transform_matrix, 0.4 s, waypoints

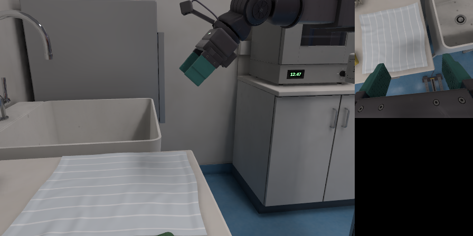R 692 115 1059, 67 -3 -74, -4 -100 0, 94. Camera 802 702 1133, -13 -95 -29, -99 13 0
matrix: 0.740 -0.043 0.671 0.692 -0.030 -0.999 -0.031 0.115 0.672 0.003 -0.741 1.059; gripper: 0.094

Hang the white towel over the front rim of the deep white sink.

matrix: 0.540 -0.056 0.840 0.728 -0.031 -0.998 -0.046 0.230 0.841 -0.001 -0.540 1.096
